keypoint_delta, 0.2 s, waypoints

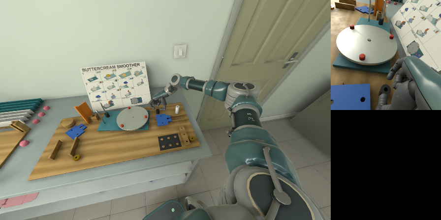R -52 510 489, -10 92 -37, -97 0 25, 19, tips 17 23 106, 17 70 107, 6 44 74, -10 40 66, -21 39 60. Base. Head -29 46. Camera 550, 0 72 69, 100 0 0

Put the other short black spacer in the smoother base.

R500520501504501499495501501t500499501i500500500m500500500r500500500l500500500 B500501500 E501500
